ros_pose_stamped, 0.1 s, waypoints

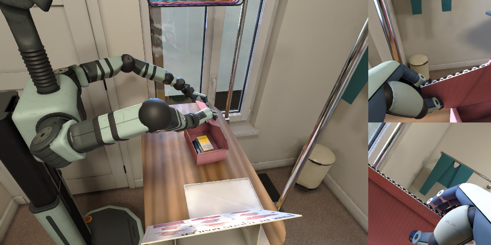R 645 -43 1077, 56 36 -75, 80 -1 59, 30, tips 12 17 104, 17 60 105, 3 60 105, -10 60 102. L 719 139 998, 8 -69 -72, -99 -11 -1, 0, tips 11 -33 105, 17 -43 104, 3 -47 106, -10 -40 102. Base. Camera 246 -748 1661, 29 74 -60, 93 -36 1
right_pose: {position: {x: 0.6445, y: -0.0428, z: 1.0767}, orientation: {x: 0.625, y: 0.696, z: 0.342, w: 0.094}}
right_gripper: {position: 0.0303}
right_thumb: {thumb_x: 0.0124, thumb_y: 0.0173, thumb_z: 0.1036}
right_index: {index_x: 0.0173, index_y: 0.0602, index_z: 0.1047}
right_middle: {middle_x: 0.0033, middle_y: 0.0601, middle_z: 0.1045}
right_ring: {ring_x: -0.0097, ring_y: 0.0597, ring_z: 0.1018}
left_pose: {position: {x: 0.7187, y: 0.1393, z: 0.9977}, orientation: {x: 0.690, y: -0.621, z: 0.278, w: 0.247}}
left_gripper: {position: 0.0000}
left_thumb: {thumb_x: 0.0108, thumb_y: -0.0332, thumb_z: 0.1046}
left_index: {index_x: 0.0166, index_y: -0.0429, index_z: 0.1043}
left_middle: {middle_x: 0.0032, middle_y: -0.0473, middle_z: 0.1058}
left_ring: {ring_x: -0.0104, ring_y: -0.0402, ring_z: 0.1024}
base: {forward: 0.0000, left: 0.0000, turn_left: 0.000}

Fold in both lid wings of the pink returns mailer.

right_pose: {position: {x: 0.6417, y: -0.0420, z: 1.0594}, orientation: {x: 0.631, y: 0.701, z: 0.323, w: 0.072}}
right_gripper: {position: 0.0301}
right_thumb: {thumb_x: 0.0124, thumb_y: 0.0163, thumb_z: 0.1046}
right_index: {index_x: 0.0173, index_y: 0.0602, index_z: 0.1057}
right_middle: {middle_x: 0.0033, middle_y: 0.0641, middle_z: 0.1045}
right_ring: {ring_x: -0.0097, ring_y: 0.0627, ring_z: 0.1008}
left_pose: {position: {x: 0.7191, y: 0.1393, z: 0.9997}, orientation: {x: 0.691, y: -0.620, z: 0.278, w: 0.247}}
left_thumb: {thumb_x: 0.0157, thumb_y: -0.0500, thumb_z: 0.0983}
left_index: {index_x: 0.0166, index_y: -0.0383, index_z: 0.1024}
left_middle: {middle_x: 0.0034, middle_y: -0.0396, middle_z: 0.1025}
left_ring: {ring_x: -0.0104, ring_y: -0.0409, ring_z: 0.1024}
base: {forward: 0.0010, left: -0.0001, turn_left: 0.001}
